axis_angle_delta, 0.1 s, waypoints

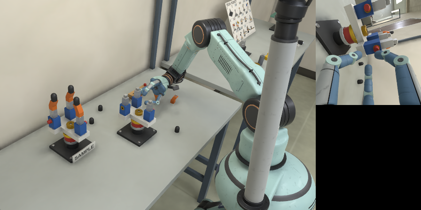R 459 -18 914, 1 100 -9, 73 6 68, 30, tips 0 -24 147, 20 12 147, -20 11 146. Base. Camera -138 848 1609, 43 -70 -57, -81 -58 11

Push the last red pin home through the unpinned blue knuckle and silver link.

position: 0.4 -4.5 -0.7; rotation: -0.56 0.75 0.34 35.6; gripper: 3.5; thumb: 0.0 -0.2 0.0; index: 0.1 0.1 0.0; middle: -0.2 0.1 0.0
base: 0.0 -0.1 0.0
